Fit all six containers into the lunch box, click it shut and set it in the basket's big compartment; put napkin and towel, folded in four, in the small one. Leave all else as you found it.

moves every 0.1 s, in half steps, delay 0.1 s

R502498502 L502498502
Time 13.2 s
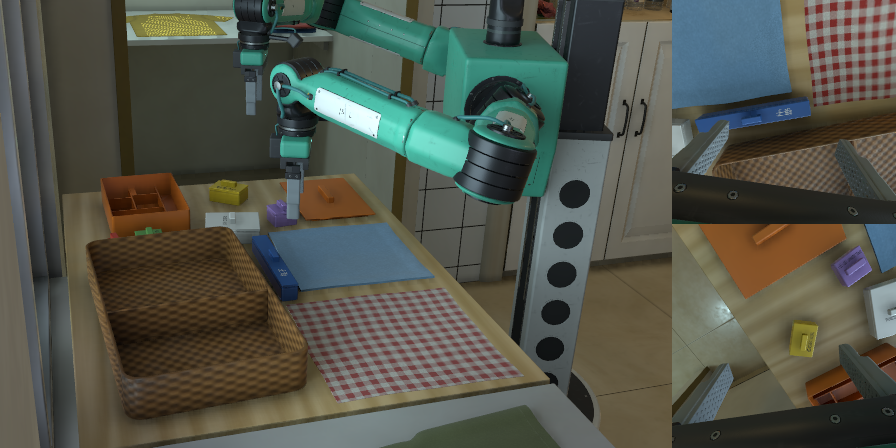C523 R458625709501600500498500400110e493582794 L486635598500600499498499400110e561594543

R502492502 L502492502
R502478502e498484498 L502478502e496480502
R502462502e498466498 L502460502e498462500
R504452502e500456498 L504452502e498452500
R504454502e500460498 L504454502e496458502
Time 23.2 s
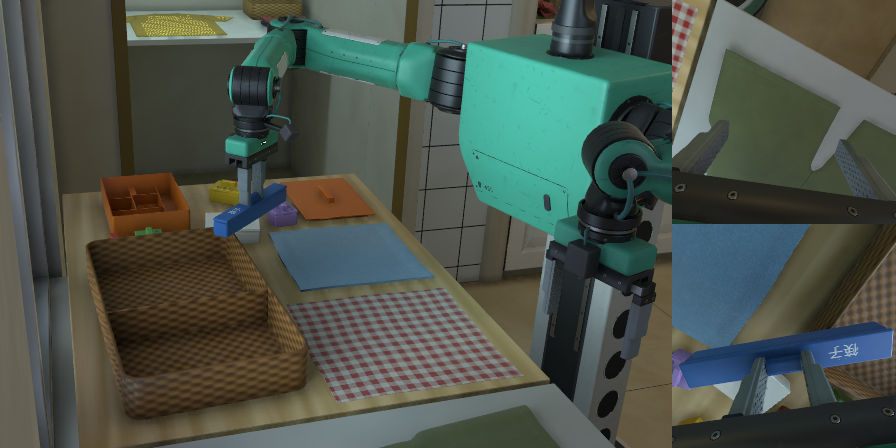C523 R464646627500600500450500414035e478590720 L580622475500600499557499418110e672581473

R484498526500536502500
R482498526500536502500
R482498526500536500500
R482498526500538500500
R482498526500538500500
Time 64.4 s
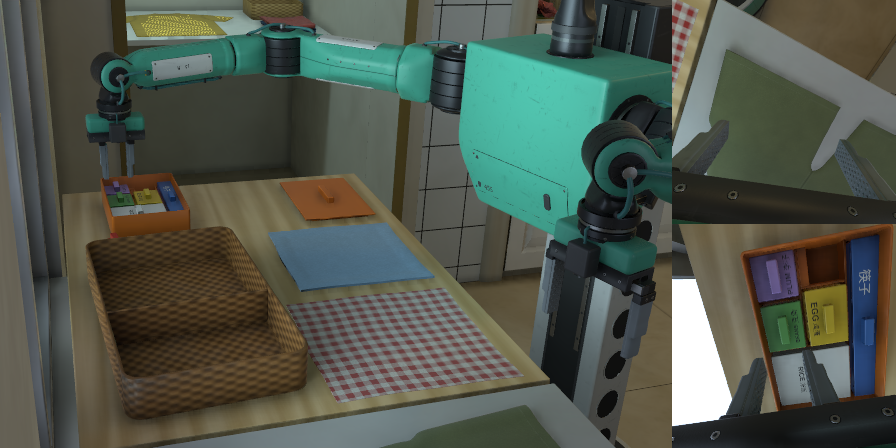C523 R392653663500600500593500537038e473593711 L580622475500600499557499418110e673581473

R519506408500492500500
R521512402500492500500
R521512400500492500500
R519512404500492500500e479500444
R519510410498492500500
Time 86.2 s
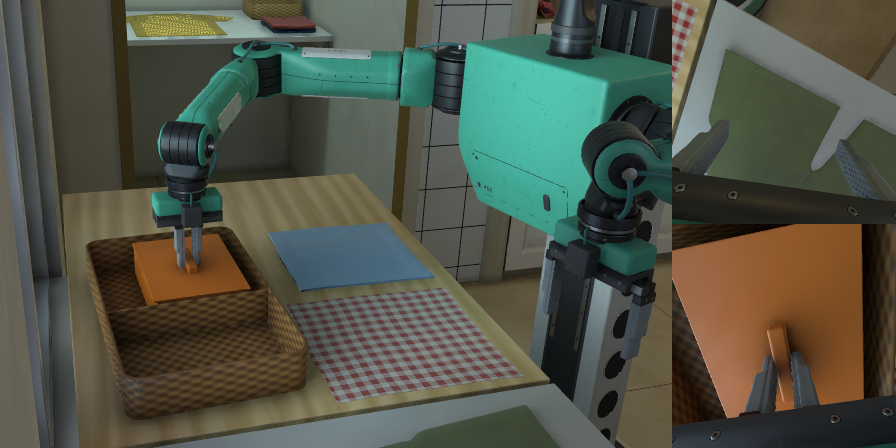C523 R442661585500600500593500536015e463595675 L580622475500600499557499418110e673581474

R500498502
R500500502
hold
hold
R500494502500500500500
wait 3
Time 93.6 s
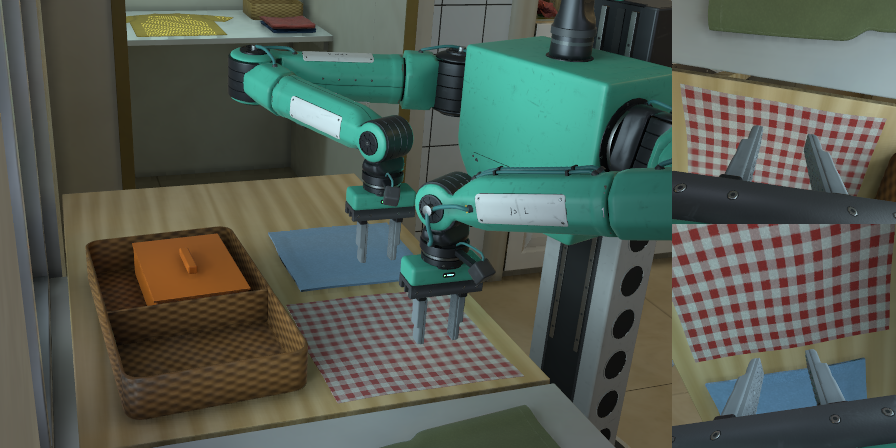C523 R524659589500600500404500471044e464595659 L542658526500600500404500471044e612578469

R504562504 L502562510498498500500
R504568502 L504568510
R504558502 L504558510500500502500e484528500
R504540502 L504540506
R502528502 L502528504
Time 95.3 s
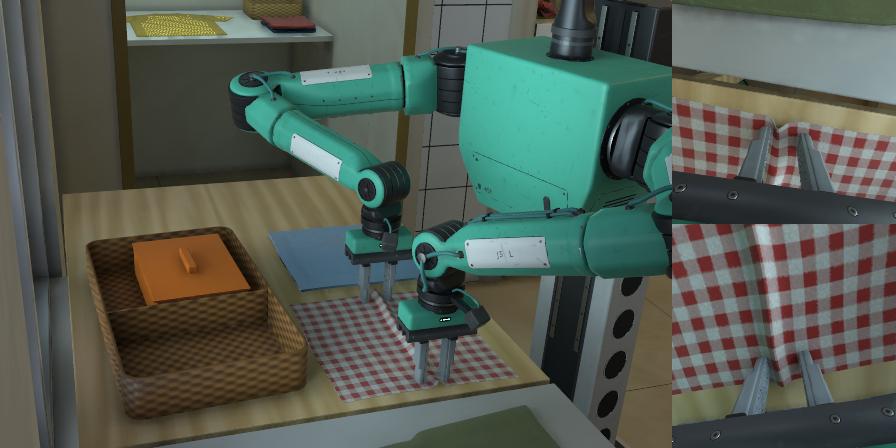C523 R524677589501600500405501470027e464607659 L543676528500600499405500470028e607587470

hold
R502502502500500502490 L502502500500498500492
R502504502500500502490
R502502502500498500494 L502504500500498500494
R502502502500498500494 L502504500500498500494
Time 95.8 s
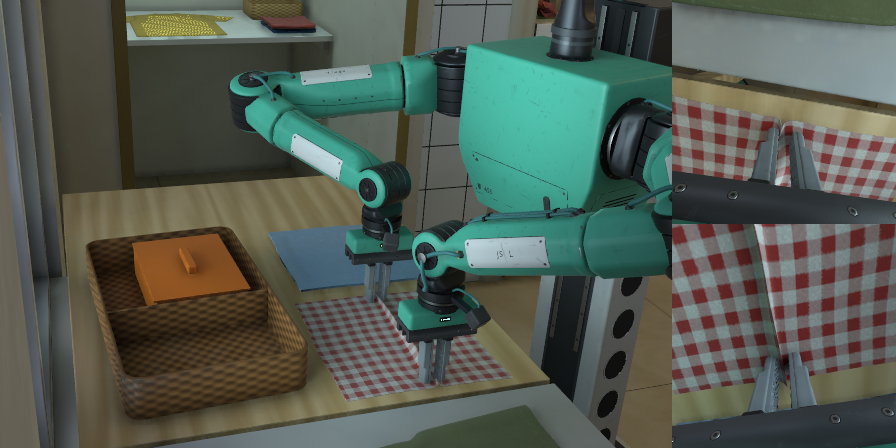C523 R525677589500600500405500469002e464607658 L543676528500600499405499469004e607587470

R500504500500500500500 L502502500500500500495
hold
R500502502
L502502500500498500500
hold
hold
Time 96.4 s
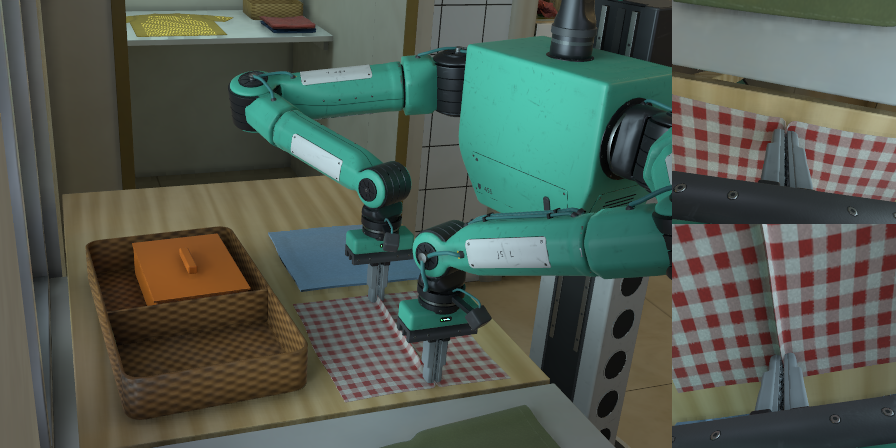C523 R525677589500600500405500469002e464607658 L543676528499600500405499468002e607587469

R500488502 L502488500
R502472502 L502472500
R506460504 L506460504
R514452506 L512452506
R524440508 L524440508
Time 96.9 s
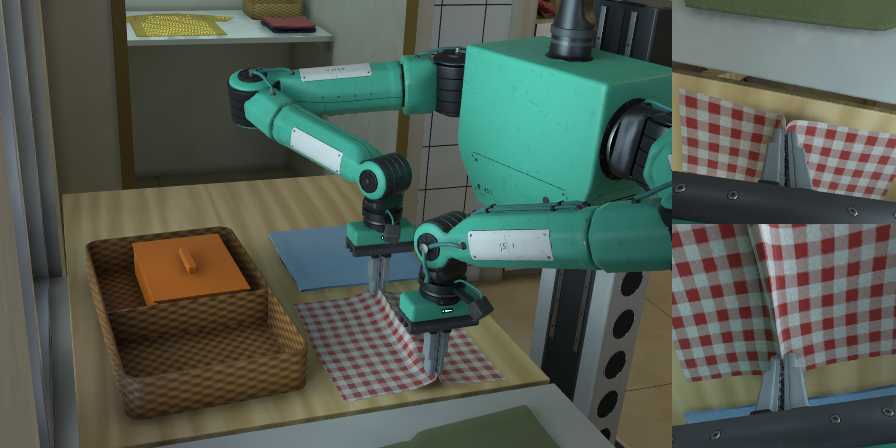C523 R525671589500600500405500469002e464603658 L543670529499600499405499468002e610583469

R532430510 L532428510
R536426512 L536424512e532462500
R538424512 L536424512e534458500
R538424512 L536422512e536462502
R536426512e506448480 L534426512e536468500
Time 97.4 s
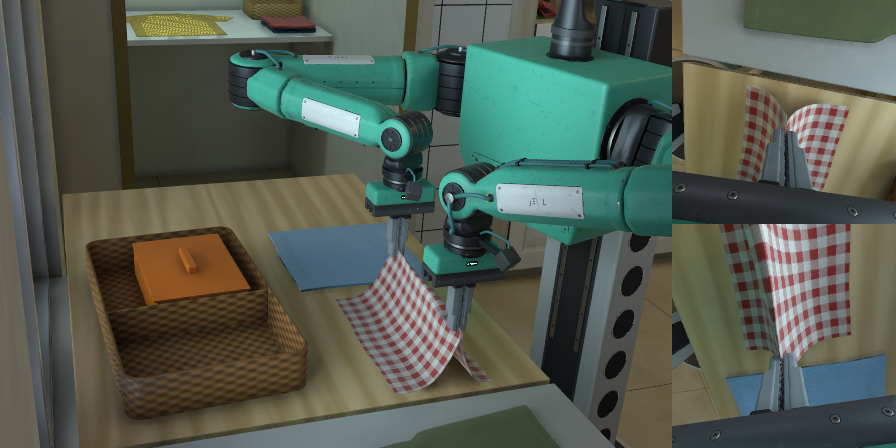C523 R534651592500600500405500469002e464591653 L552650531499600499405499468002e620573469

R530438510e506454484 L530436512e528474502
R522452508 L522450508e520480502
R504482502 L502480502e502492502
R484510496 L484510498e484506500
R466530492 L466530492e470514500
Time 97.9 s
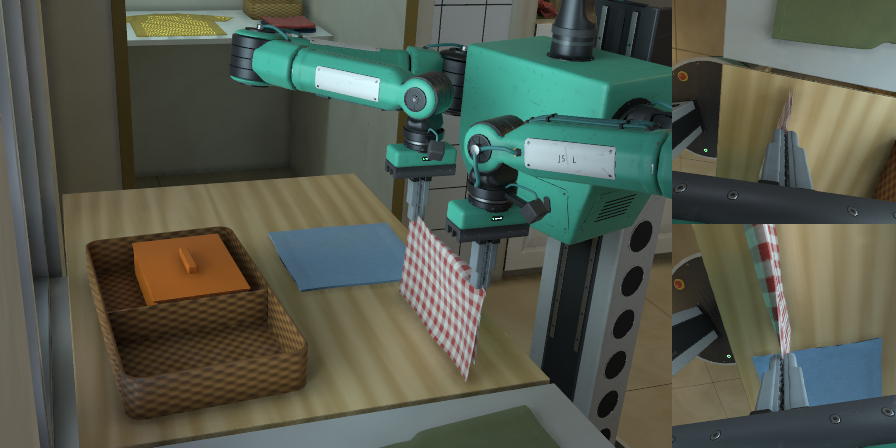C523 R539640593500600500405500469002e465584651 L557639532499600499405499468002e623569469

R456536490 L456536488e466516500
R450534488 L450536486e462516502
R446532485 L448532486e458516504
R446538485 L446536483e460520502
R446544485 L446544483e458524504
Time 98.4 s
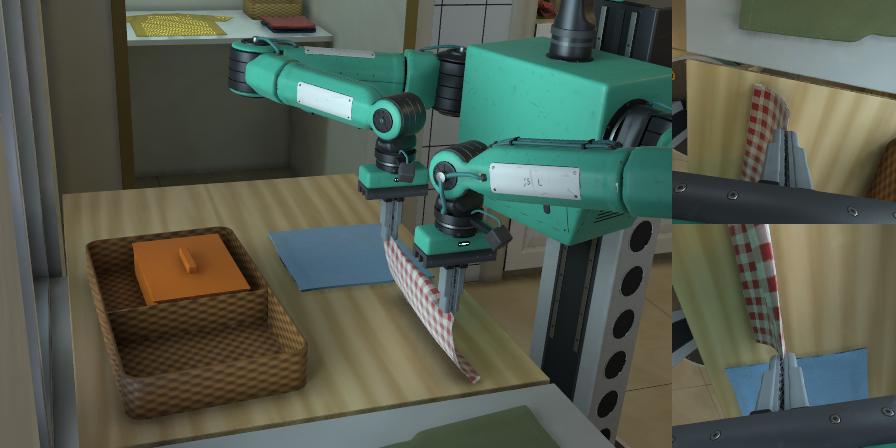C523 R525649589500600500405501469002e463592660 L544648529500600500405500468002e612574470

R446546483 L448550484e456526506
R446548485 L448550484e456526508
R448548486 L448548484e458526508
R448548486 L448548484e460528508
R452542488 L454542486e462526510
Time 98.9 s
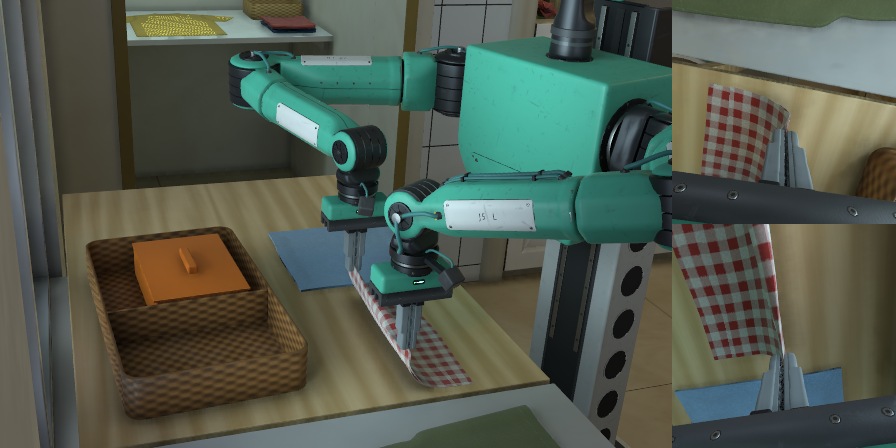C523 R510663585501600500405501469002e463599665 L529662524500600500405500468002e601581472

R456536488 L458536488e466524510
R460528488 L462528488e470518510
R464526490 L464526488
R466524492 L466524490
R472520492 L472520490
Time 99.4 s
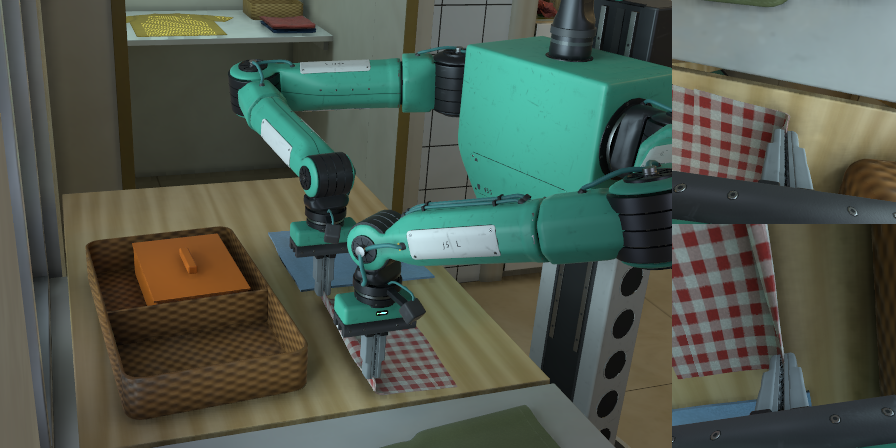C523 R499673581501600500405501469002e463603667 L517672520500600500405500468002e592586475

R484510496 L486510496
hold
L502504500
hold
L502498500
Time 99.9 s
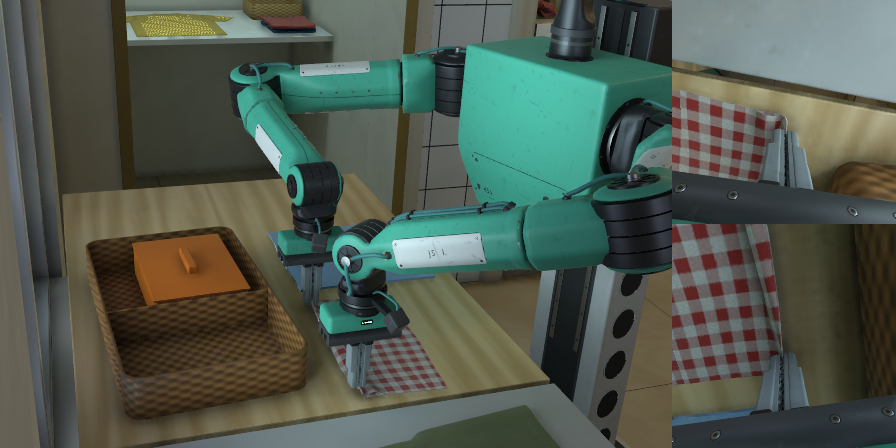C523 R496675580500600500405500469002e463604667 L514673519500600500405500468002e591587476

hold
hold
hold
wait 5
R502498502500498500513 L502498500500500500513
hold
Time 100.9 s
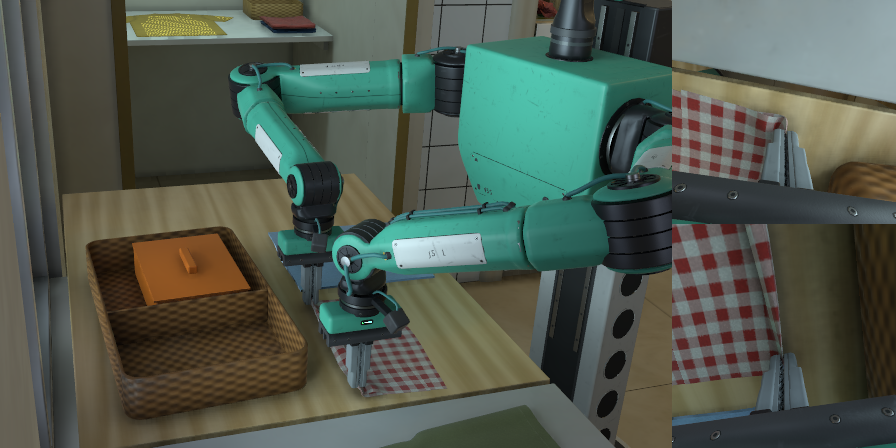C523 R495675580500600500405500469002e463604667 L514673519500600500405500468002e591587476

hold
hold
R498500500 L498500502
R484500496 L484504496
R470500492 L472506490
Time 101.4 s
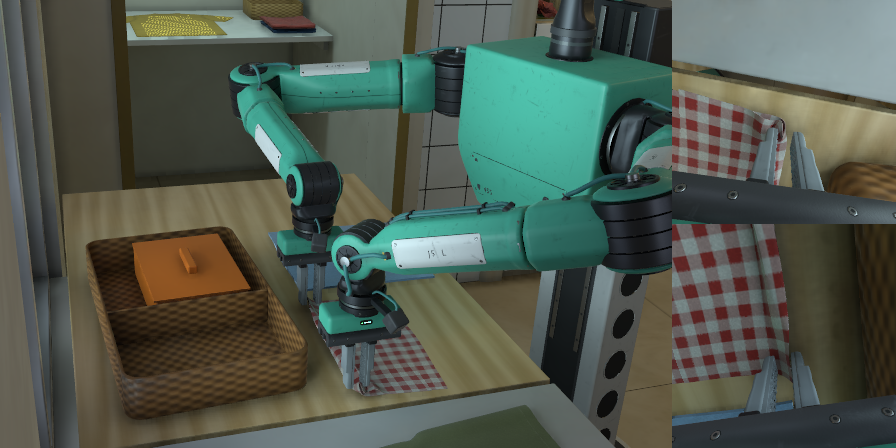C523 R494675580500600500405500468015e463604667 L512673519500600500405500468015e590587476

R470492490 L472496490
R480480494 L480480494
R496456500 L494456498
R504440502500500502527 L508440504500498500528
R500448498498488500500 L524448512502488502500e522472492
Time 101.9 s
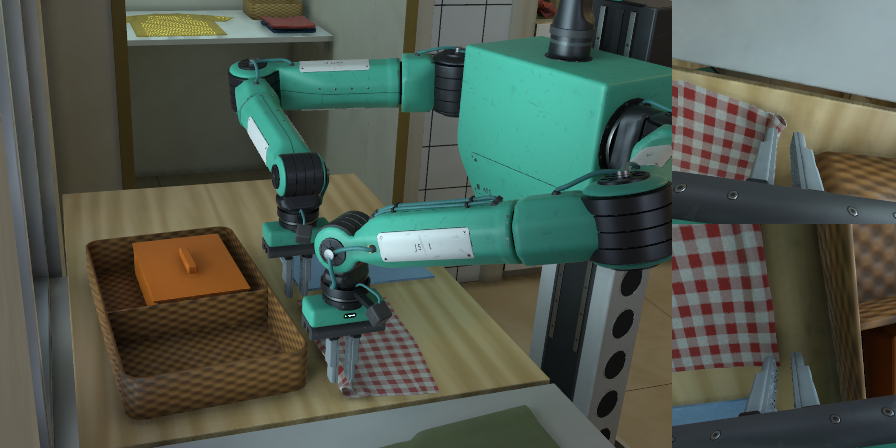C523 R489667579500600500405500468015e463600668 L508666518500600500405500468027e589585477

R492470492496474498500 L540470518504476502500e530478488
R486480488496466498500 L552482524504466502500
R486484484496464498500 L556486529504462502500
R490486482496462498500 L556486535504462502500
R496488480496462498500 L554488539506464502500
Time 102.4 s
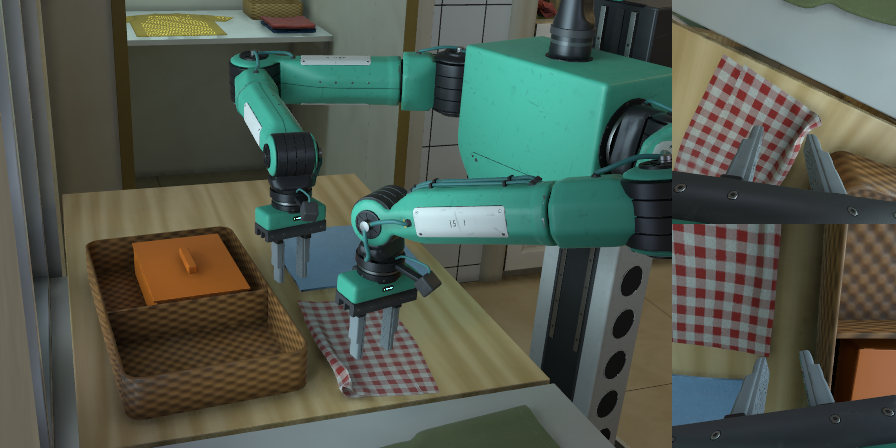C523 R486661575503600496419500441042e463598667 L522660524497600503420499440043e599580473

R500488478496464498500 L550488540504464502500e524490492
R502488476498464498500 L546488542504462502500e516486496
R504488474498462498500 L542488546504462502500
R508488470498462496500 L540490546502464502500
R514488470498464496500 L536490546502464502500
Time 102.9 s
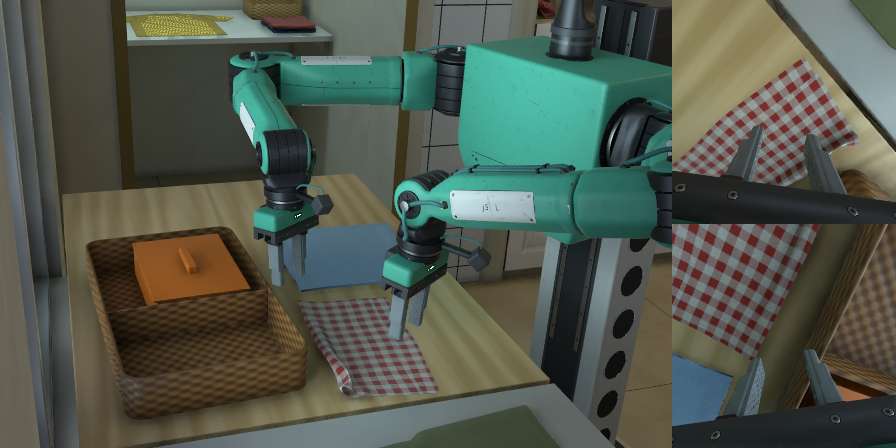C523 R487658567508600496446501416042e463598661 L534657536492600504446499416043e604577472

R518490470498462498500 L532488546502462502500
R520492472498462498500 L526490546502462502500
R524492470500462498500 L520494546502462502500e474486514
R524496470500464498500e506496456 L514498544502462502500e468490516
R526500470498462498500 L506502542500462502500
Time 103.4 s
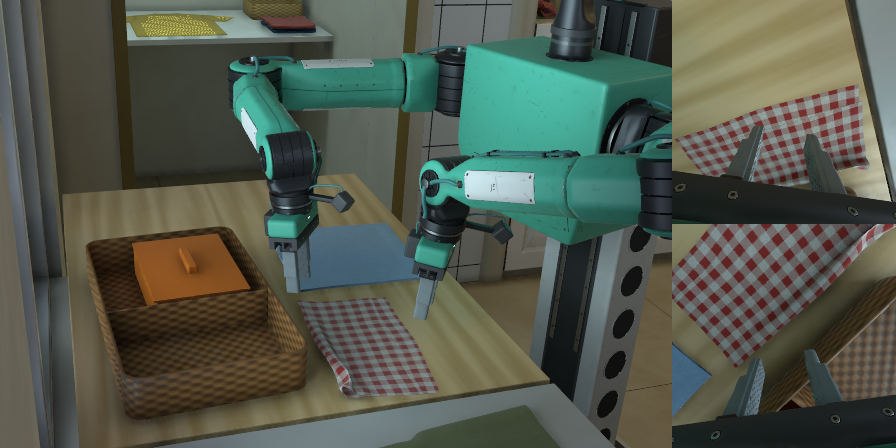C523 R492656559511599498479501402042e465597651 L540656548489599502479500402043e599575474

R528506472498462500500 L500506540500464500500
R530510474500462500500 L496510536502464500500
R530514476500464500500 L490516532500462502500
R530520478500464500500 L486522528500462502500
R530524484500464500500 L480524522500464500500e456514524
